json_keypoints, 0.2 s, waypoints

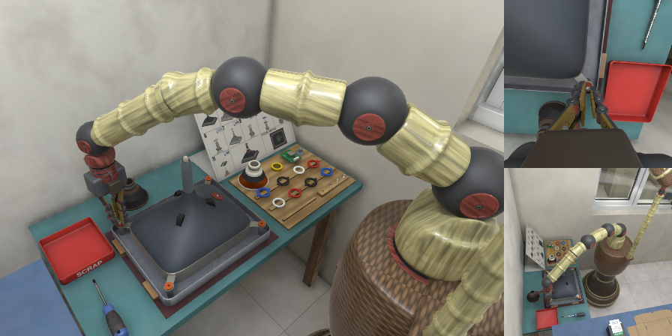R 780 285 71, 1 0 -100, 5 100 0, 8. Base. Camera 80 609 834, 45 -63 -63, -79 -61 5
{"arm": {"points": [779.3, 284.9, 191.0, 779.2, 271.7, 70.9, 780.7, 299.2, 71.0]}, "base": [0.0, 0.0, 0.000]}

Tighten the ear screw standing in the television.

{"arm": {"points": [776.0, 279.9, 191.0, 767.8, 275.1, 70.9, 785.1, 285.3, 71.0]}, "base": [0.5, -0.1, 0.000]}
